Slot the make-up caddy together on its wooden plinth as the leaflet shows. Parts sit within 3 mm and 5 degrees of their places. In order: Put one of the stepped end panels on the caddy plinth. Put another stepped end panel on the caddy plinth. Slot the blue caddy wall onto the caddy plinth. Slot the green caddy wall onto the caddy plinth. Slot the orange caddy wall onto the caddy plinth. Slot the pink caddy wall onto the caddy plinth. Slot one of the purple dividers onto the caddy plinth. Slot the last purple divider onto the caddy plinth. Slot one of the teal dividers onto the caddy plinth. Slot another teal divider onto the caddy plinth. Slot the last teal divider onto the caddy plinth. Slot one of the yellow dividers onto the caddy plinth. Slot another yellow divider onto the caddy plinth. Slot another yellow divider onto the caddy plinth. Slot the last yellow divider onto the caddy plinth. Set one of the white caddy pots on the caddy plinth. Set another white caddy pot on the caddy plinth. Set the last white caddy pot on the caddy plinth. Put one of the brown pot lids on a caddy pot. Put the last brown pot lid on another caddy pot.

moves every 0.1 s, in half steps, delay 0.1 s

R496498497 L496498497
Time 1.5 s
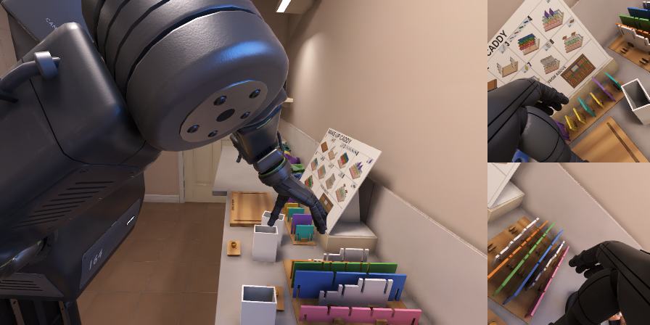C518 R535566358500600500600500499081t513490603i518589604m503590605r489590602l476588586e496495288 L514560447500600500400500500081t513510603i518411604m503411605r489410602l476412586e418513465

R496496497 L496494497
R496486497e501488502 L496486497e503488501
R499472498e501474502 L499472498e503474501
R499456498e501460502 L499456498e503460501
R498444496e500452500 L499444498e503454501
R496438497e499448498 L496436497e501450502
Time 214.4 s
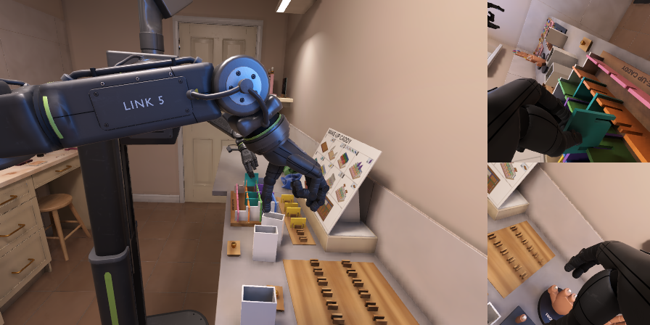C518 R525544335500600500597500523065t513501605i520578606m505578605r492534556l482533550e431513311 L516591492537592490500511599000t512467604i516455605m505456605r492464547l482465543e444527558

hold
L498498501504504500500t502469483i500516492m499516489
hold
L497498499504504500500
L497498499504504500500
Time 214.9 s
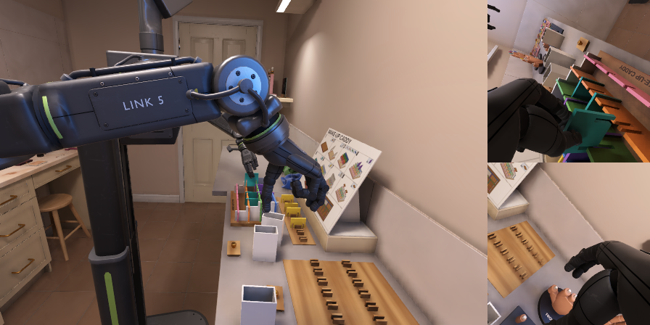C518 R525544335500600500597500523065t513501605i520578606m505578605r492534556l482533550e432513311 L516591492537593492502508600000t512467604i517455605m505456605r492464547l482465543e445526557

hold
L498498501504504500500
hold
L497498499504504500500
hold
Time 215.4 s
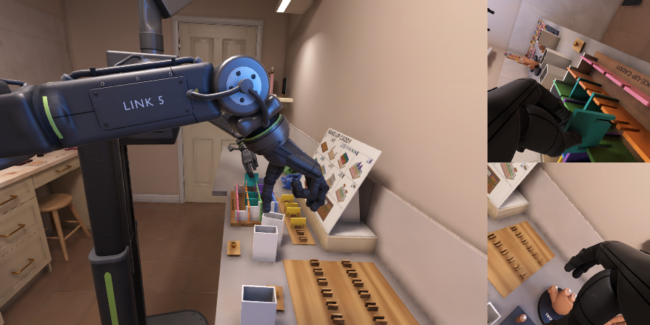C518 R525544335500600500597500523065t513501605i520578606m505578605r492534556l482533550e432513311 L516591492536593493505505600000t512467604i517455605m505456605r492464547l482465543e446526557

L497498499504504500500
hold
L498498501504504500500
L498500501
L498504501
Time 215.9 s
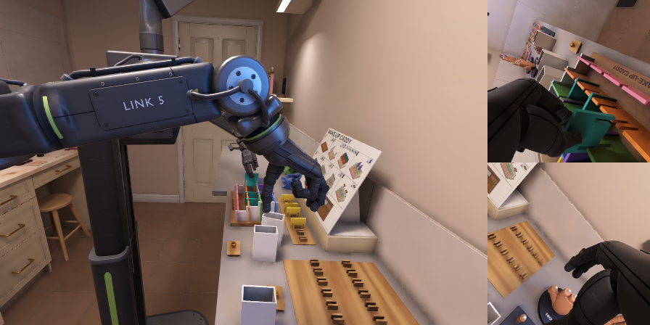C518 R525544335500600500597500523065t513501605i520578606m505578605r492534556l482533550e432513311 L516591492536593495507502600000t512467604i517455605m505456605r492464547l482465543e447526557

L497508499502502499500
L496512500
L498516501
L498518501
L500518500
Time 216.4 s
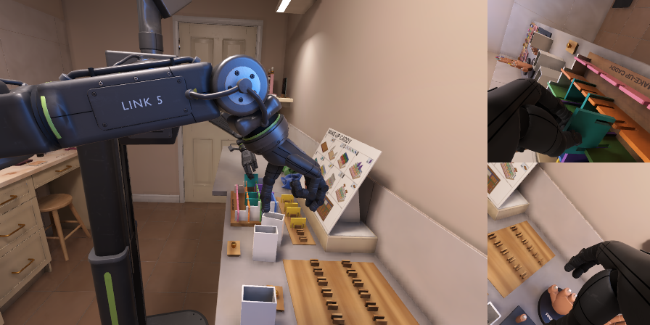C518 R525544334500600500597500523065t513501605i520578606m505578605r492534556l482533550e432513311 L516593492536593496508501600000t511467604i517455605m505456605r492464547l482465543e447527557

L498516501
L498516501t501469483
L496518502
L496518502
L498518501
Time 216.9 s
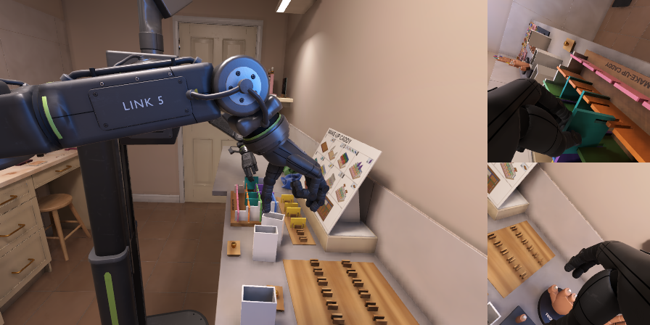C518 R525544335500600500597500523065t513501605i520578606m505578605r492534556l482533550e432513311 L516596492536593496508501600000t511467604i517455605m505456605r492464547l482465543e448528556

L498518501
L498518501
L498518501
L498518501
L498518501
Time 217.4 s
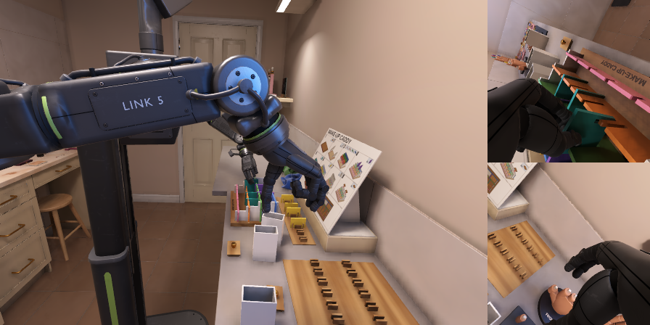C518 R525544335500600500597500523065t513501605i520578606m505578605r492534556l482533550e432513311 L516599492536593496508501600000t511467604i517455605m505456605r492464547l482465543e448530555

L498516501
L498498501
L498494501
hold
hold
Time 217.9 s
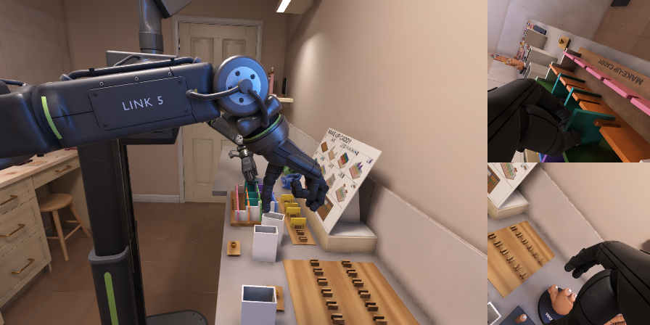C518 R525544335500600500597500523065t513501605i520578606m505578605r492534556l482533550e432513311 L516600492536593496508501600000t511467604i517455605m505456605r492464547l482465543e448531555

hold
hold
hold
L497498499498498501500
hold
L496502502498496501500
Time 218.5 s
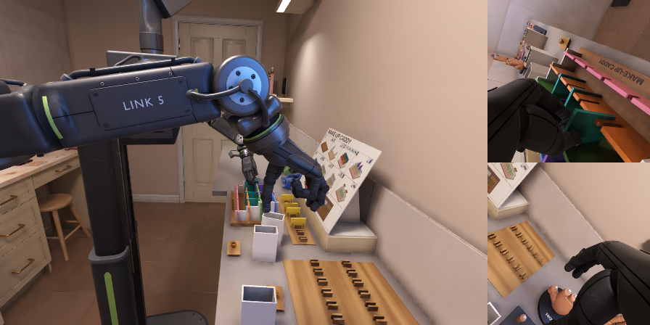C518 R525544335500600500597500523065t513501605i520578606m505578605r492534556l482533550e432513311 L516600492536593496508502600000t511467604i517455605m505456605r492464547l482465543e448531555

L496504502
L496508502
L497510499
L497514499
L498518501
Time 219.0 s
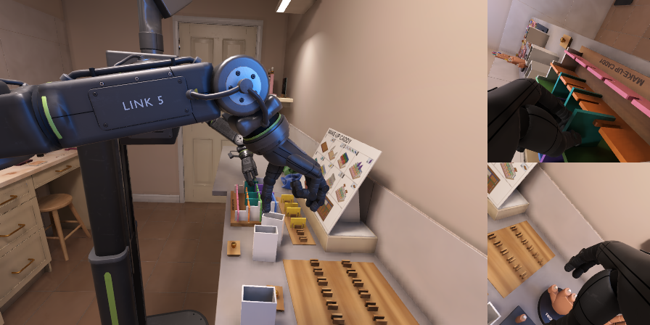C518 R525544334500600500597500523065t513501605i520578606m505578605r492534556l482533550e432513311 L516601492535593496506502600000t511467604i517455605m505456605r492464547l482465543e448531555

L498518501
L498518501
L498518501
L498518501
L498518501
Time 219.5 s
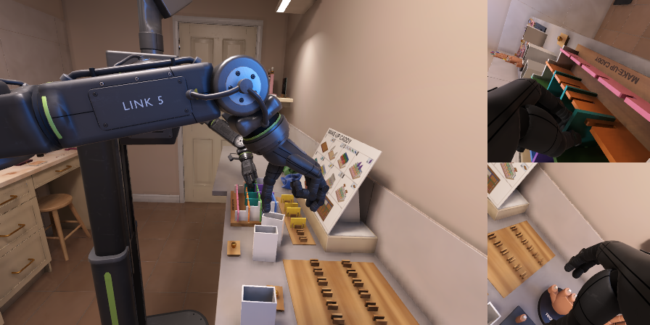C518 R525544334500600500597500523065t513501605i520578606m505578605r492534556l482533550e432513311 L516604492535593495506502600000t511467604i517455605m505456605r492464547l482465543e448533554

L498516501
L498516501
L498512501
hold
hold
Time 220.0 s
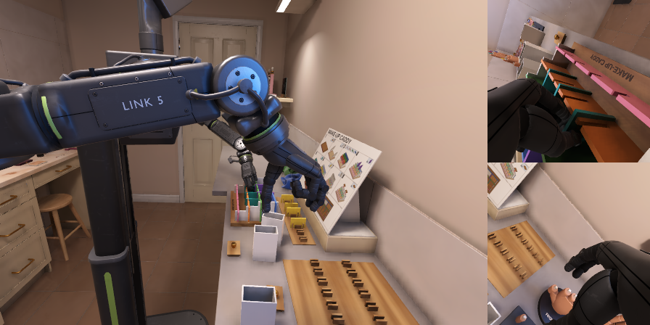C518 R525544335500600500597500523065t513501605i520578606m505578605r492534556l482533550e432513311 L516607492535593495506503600000t511467604i517455605m505456605r492464547l482465543e449534553

hold
Lt500475488i500512494m499512493
L498500501t500491497i500504499m500504498
Lt500501500i500499500m500499500
Lt500501500
Lt500501500i499498500m500499500
L498498501t500502500i499498500m500498500
L498482501t500505500i500495500m500494500r500501501l500501501
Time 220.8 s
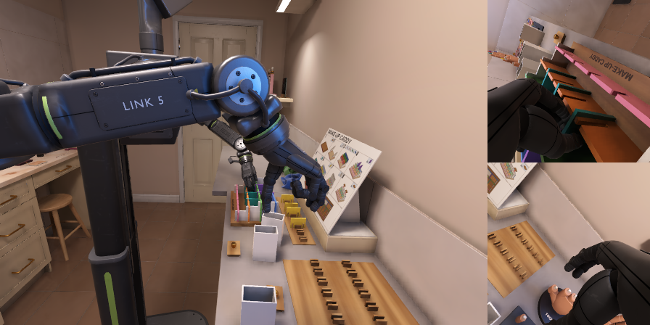C518 R525544335500600500597500523065t513501605i520578606m505578605r492534556l482533550e432513311 L516607492535593495506502600004t511470605i517453605m505454605r492464547l482465543e449534553

L497464499t501504500i502495500m500494500l500500502
L501444497r500500504l500501503
L506432489i502499500r500501503
L528434465497498499500t501500500i502500500r500501506l501502504
L553446438
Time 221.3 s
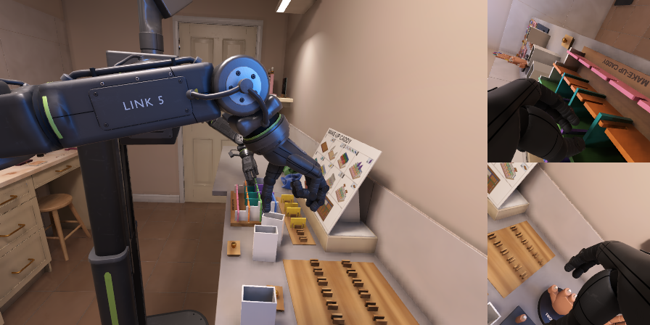C518 R525544335500600500597500523065t513501605i520578606m505578605r492534556l482533550e432513311 L517598491535593496506502600013t512474605i519448605m505448605r492465550l481466546e448531555

L575464414496496500500r500500504l501501503e585516460
L585480403496496502500
L589494397496496502500r500500501
L591504396497496499500
L590512394497494499500
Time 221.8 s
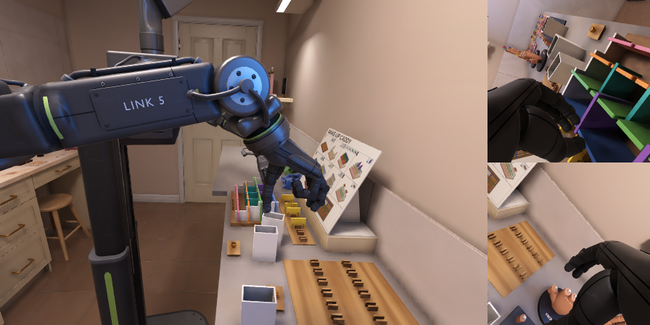C518 R526544335500600500597500523065t513501605i520578606m505578605r492534556l482533550e432513311 L534592473534594494504505600013t512474605i520448605m505448605r492466555l482468550e465534546

L589520397497494499500
L587530398
L583542404497496499500e571526383
L573554415497496499500e557526385
L559562433496496497500e540528391
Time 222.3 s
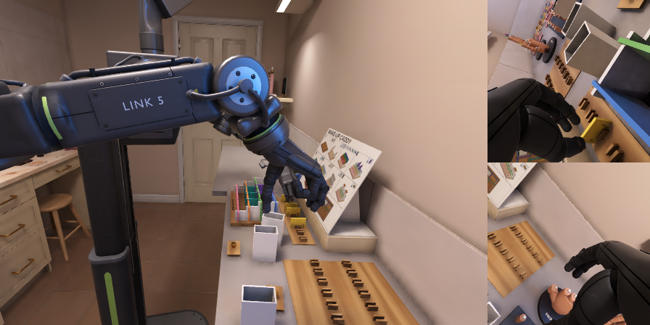C518 R525544334500600500597500523065t513501605i520578606m505578605r492534556l482533550e431513311 L553598451534594494501507600013t512474605i520448605m505448605r492466555l482468550e483541525

L537560456e521526417
L518550476
L506532493
hold
hold
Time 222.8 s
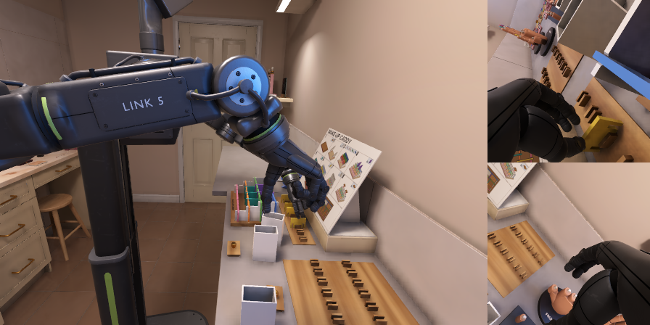C518 R525544334500600500597500523065t513501605i520578606m505578605r492534556l482533550e431513311 L560609443535594493499508600013t513474605i520448605m505448605r492466555l482468550e488545508

L498500501500500500500
hold
hold
L499510503
L499522503
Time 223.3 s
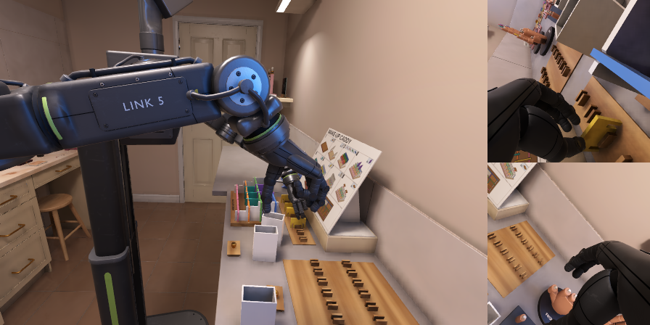C518 R525544334500600500597500523065t513501605i520578606m505578605r492534556l482533550e431513311 L560609443535594493499508600013t513474605i520448605m505448605r492466555l482468550e489546508

L497530504
L496528502t500497500i500503500m500503500
L496518502t500495500i500505500m500505500
L498508501500500500500t500495500i500505500m500505500
Lt500495500i500505500m500505500
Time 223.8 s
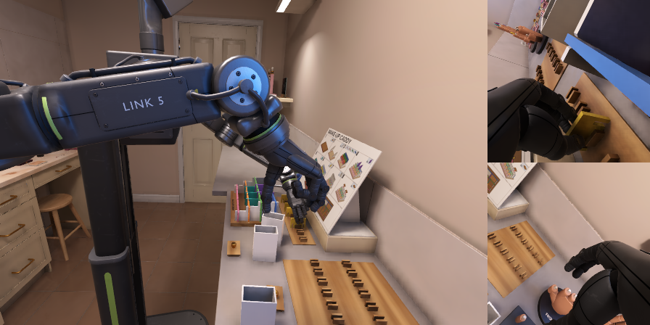C518 R525544334500600500597500523065t513501605i520578606m505578605r492534556l482533550e431513311 L560614443534594493499508600007t513471605i520452605m505451605r492466555l482468550e488548504

Lt500495500i500505500m500505500
Lt500499500m500502500
Lt502486494i498506497m499505496r500500499
Lt503474487i497511494m499511493r500500497l500500498
L498498501t505467481i496514492m499514491
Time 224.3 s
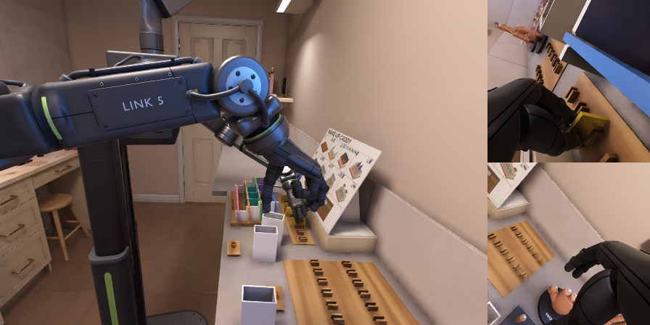C518 R525544334500600500597500523065t513501605i520578606m505578605r492534556l482533550e431513311 L560615443534594493499508600000t512468604i520455605m505454605r492466555l482468550e488548504

L498484501t505469482i496515492l501500498
L496464502m499515491r500500498l501499498
L496440502m499515491r500500498
L495422503r500500498l500500498
L487404506
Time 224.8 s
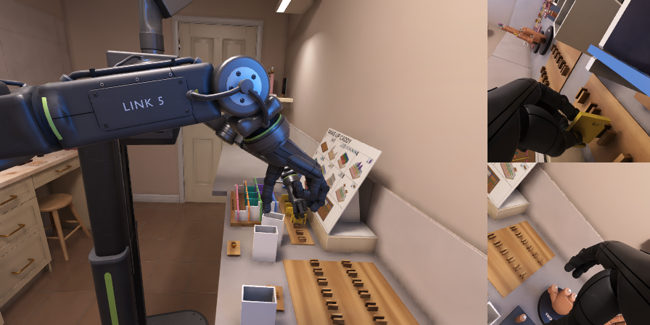C518 R525544334500600500597500523065t513501605i520578606m505578605r492534556l482533550e431513311 L560608443534594493499508600000t513467604i523457604m505454605r492466551l483467546e488546507

L476392509r500500498l500500498e507448563
L452388516
L426396521
L399418529i493514493r500499498l500499499
L380440536498498501500
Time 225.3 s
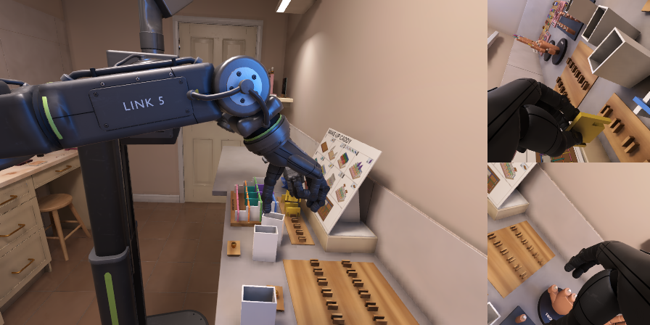C518 R525544334500600501597500523065t513501605i520578606m505578605r492534556l482533550e431513311 L552587446535593493499508600000t513467604i523457604m505454605r492466549l482467544e488536522

L368466539
L364488539
L364510539t506470483i498518491r499499499l500499499
L366526540501500502500
L380540536
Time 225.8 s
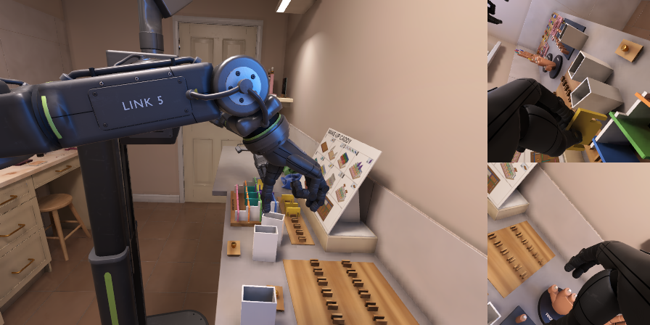C518 R525544334500600500597500523065t513501605i520578606m505578605r492534556l482533550e431513311 L525582454535593493498508600000t513466604i519454605m505455605r492465547l482465543e473534540

L395548531501498502500
L424548522
L453542513
L478526506
hold
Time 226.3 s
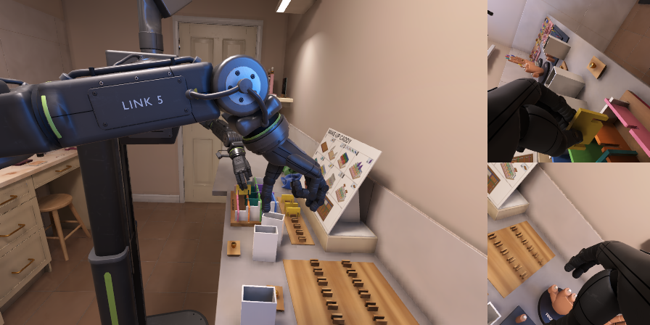C518 R525544335500600500597500523065t513501605i520578606m505578605r492534556l482533550e432513311 L507591459535594494497508600000t514466604i520455605m505455605r491464547l482465543e458537548

L496504502
hold
hold
Lt504470483m499514492r500499500
hold
L498500501498502501500
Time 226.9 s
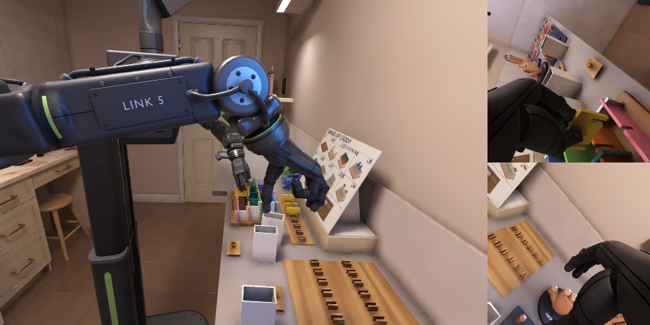C518 R525544334500600500597500523065t513501605i520578606m505578605r492534556l482533550e432513311 L507592459535594494497507600000t513466604i520455605m504455605r491464547l482465543e457538548

L501502502498504501500
L501504502498506501500
L499504503
L499504503498504501500
L499506503498504501500
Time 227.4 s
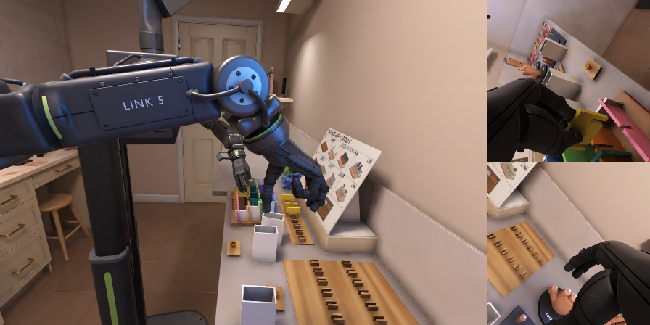C518 R525544334500600500597500523065t513501605i520578606m505578605r492534556l482533550e432513311 L507593459534594492500508600000t513466604i520455605m504455605r491464547l482465543e458537548

L498508501
L498512501
L498512501500502500500
L498514501
L498514501t503470484i495518491
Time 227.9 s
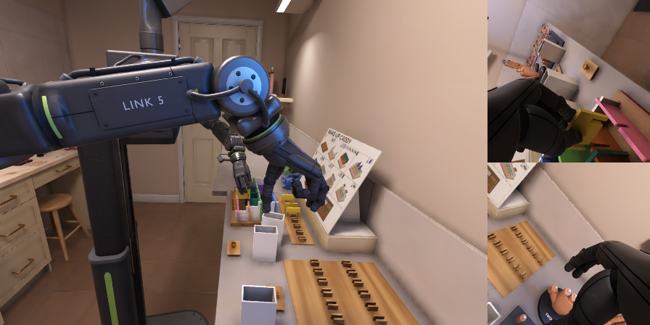C518 R525544334500600500597500523065t513501605i520578606m505578605r492534556l482533550e432513311 L508595459533594491502509600000t513466604i520455605m504455605r491464547l482465543e459537548

L496514502
L496512502
L496512502
L498514501
L498514501
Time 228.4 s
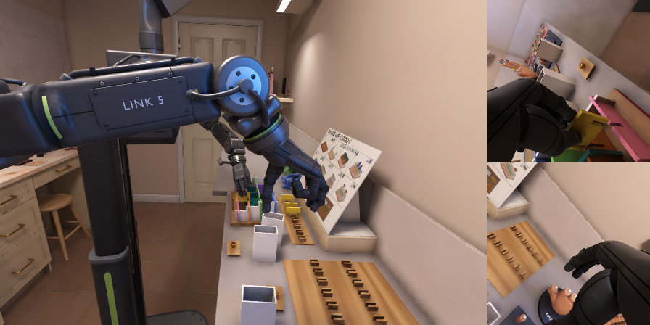C518 R525544334500600500597500523065t513501605i520578606m505578605r492534556l482533550e432513311 L508598459533594491502509600000t512467604i520455605m504455605r491464547l482465543e459539547

L498514501
L498514501
L498516501
L498516501
L498516501
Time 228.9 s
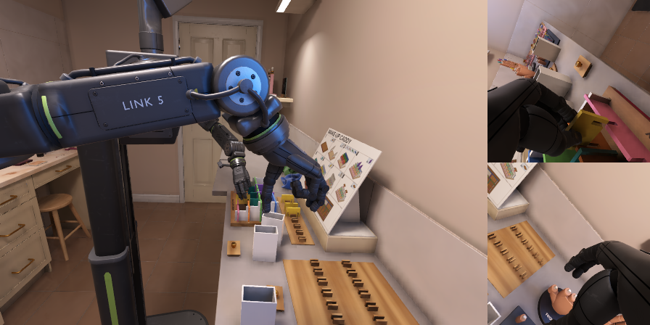C518 R525544334500600500597500523065t513501605i520578606m505578605r492534556l482533550e432513311 L508601459533594491502509600000t512467604i520455605m504455605r491464547l482465543e459540546

L500516500
L498516501
L498514501
L500514500
L500514500
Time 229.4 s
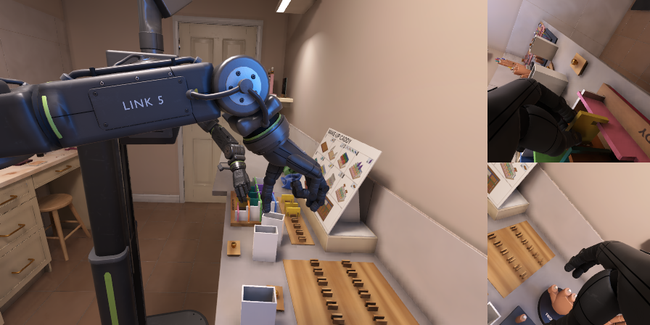C518 R525544334500600500597500523065t513501605i520578606m505578605r492534556l482533550e432513311 L508604459533594491502509600000t512467604i520456605m504455605r491464547l482465543e459541545

L500514500t505469483
L500514500
L500514500
L500514500
L500516500
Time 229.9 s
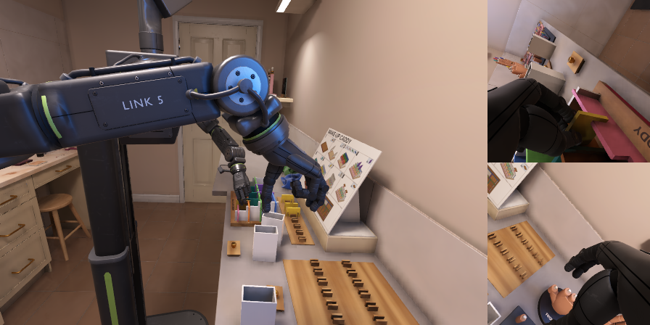C518 R525544335500600500597500523065t513501605i520578606m505578605r492534556l482533550e432513311 L508607459533594491502509600000t512467604i520456605m504455605r491464547l482465543e459542545

L498498501
hold
hold
hold
hold
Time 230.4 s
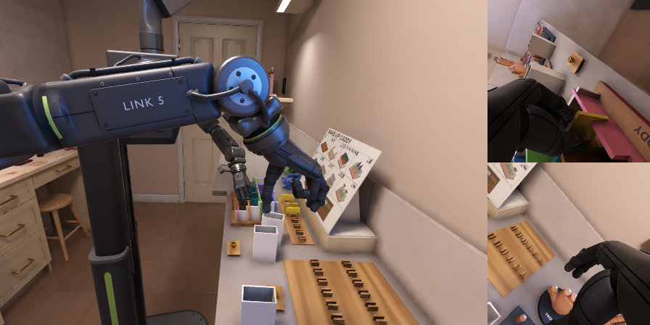C518 R525544334500600500597500523065t513501605i520578606m505578605r492534556l482533550e432513311 L508607459533594491502509600000t512467604i520456605m504455605r491464547l482465543e459542545

Lt505469482i495518490
hold
L497498499499496498500
L497496499500494496500
L495492498499490494500
L495492498498490492500
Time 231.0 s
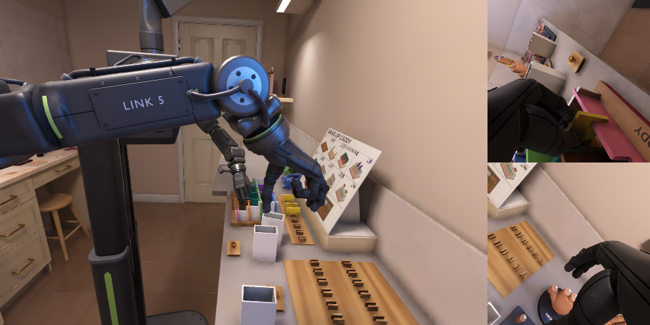C518 R525544335500600500597500523065t513501605i520578606m505578605r492534556l482533550e432513311 L508607459534594491500509600000t512467604i520456605m504455605r491464547l482465543e458542545

L495492498498492492500
L497494499499494494500
L497494499
hold
hold
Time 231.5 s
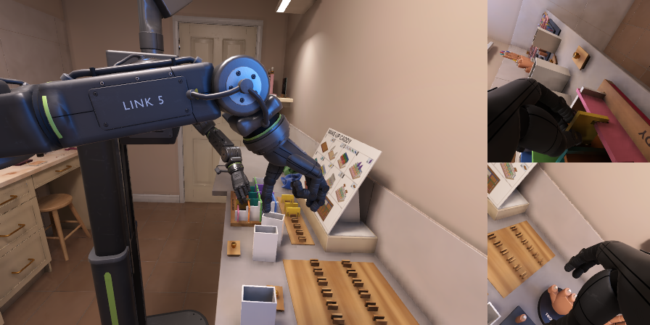C518 R525544335500600500597500523065t513501605i520578606m505578605r492534556l482533550e432513311 L508605459538592493495510599000t512467604i520456605m504455605r491464547l482465543e454545545

hold
L496500502
L496506502499498498500
L496510502
L496514502
L498516501
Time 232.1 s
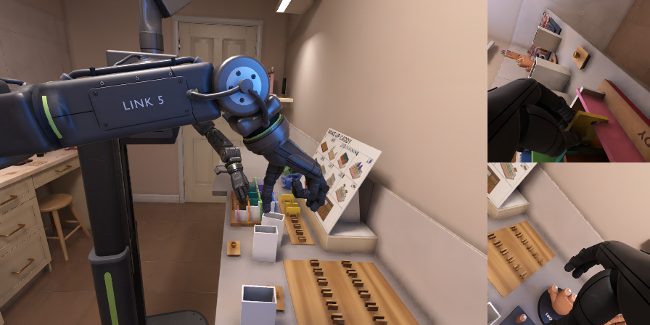C518 R525544334500600500597500523065t513501605i520578606m505578605r492534556l482533550e432513311 L508606459539592493494510599000t512467604i520456605m504455605r491464547l482465543e453545544

L498516501
L498516501
L498516501
L498516501
L498516501
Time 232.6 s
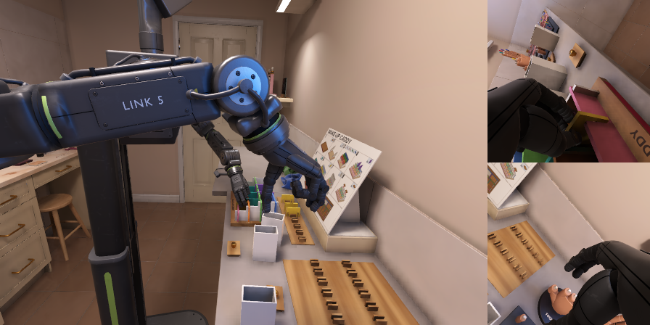C518 R525544334500600500597500523065t513501605i520578606m505578605r492534556l482533550e432513311 L508609459539592493494510599000t512467604i520456605m504455605r491464547l482465543e453546544

L498514501
hold
L498506501
hold
hold
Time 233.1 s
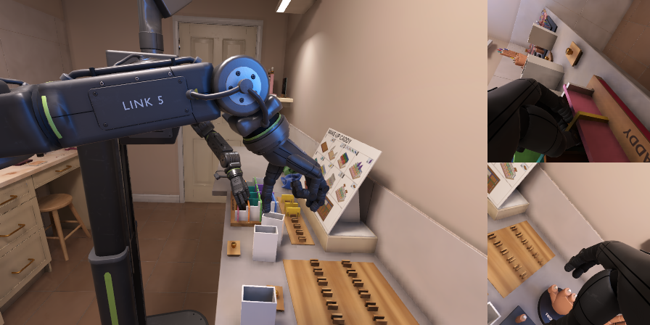C518 R525544334500600500597500523065t513501605i520578606m505578605r492534556l482533550e432513311 L508611459539592493494510599000t512467604i520456605m504455605r491464547l482465543e453547543

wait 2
L498504501501498502500
hold
L500506500502498504500
L500508500
L500510500
